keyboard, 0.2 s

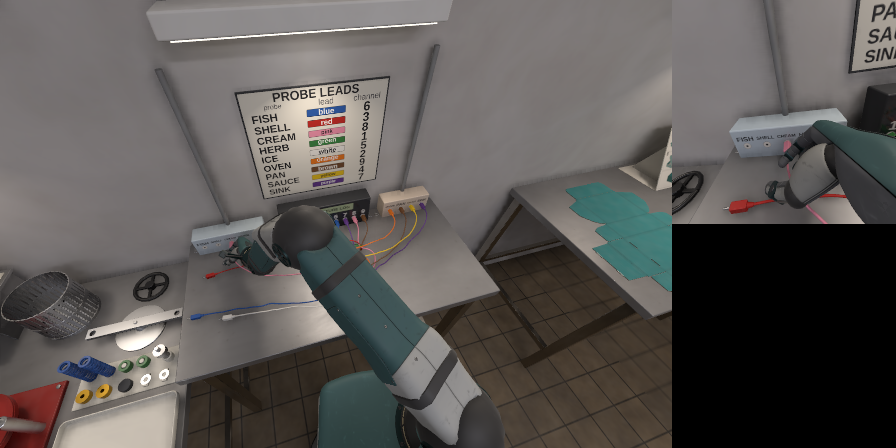R -362 737 512, -74 67 -4, 1 6 100, 13, tips 15 27 124, 15 67 125, 6 43 74. Base. Head 0 48. Camera 1661, 0 74 67, 100 0 0

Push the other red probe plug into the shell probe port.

> a4 f8 s3 i3 q3 l2
